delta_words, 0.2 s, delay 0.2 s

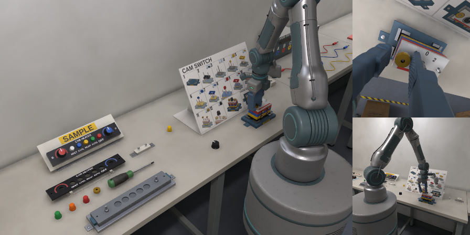R 361 865 1283, 9 99 9, 67 -13 73, 33. Base. Camera 956, 0 59 81, 100 0 0

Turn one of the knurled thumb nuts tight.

R left 9 down 1 away 3 ccw 43 open 5 B500500500
